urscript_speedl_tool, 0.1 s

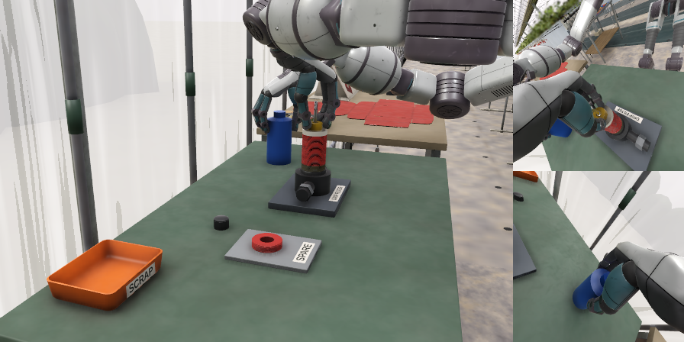R 68 300 1359, 0 100 1, -98 0 -20, 63, tips 22 15 153, 30 98 155, 6 99 154. L 133 226 1079, 0 100 0, -81 0 -59, 23, tips 21 -36 153, 34 -81 154, 8 -79 154. Base. Camera 1171, 0 31 95, 100 -1 0

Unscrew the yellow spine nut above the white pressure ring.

speedl(in_tool([0.000, 0.000, 0.000, 0.00, 0.00, 0.00]), a=5) # right
rq_move(152) # right
set_thumb([-0.006, -0.076, 0.030]) # right
set_index([-0.002, 0.043, 0.011]) # right
set_middle([0.010, 0.022, 0.010]) # right
speedl(in_tool([0.000, 0.000, 0.000, -0.05, -0.06, -0.08]), a=5) # left
rq_move(238) # left
set_thumb([0.000, 0.000, 0.000]) # left
set_index([0.000, 0.000, 0.000]) # left
set_middle([0.000, 0.000, 0.000]) # left
set_base([0.000, 0.000, 0.00])
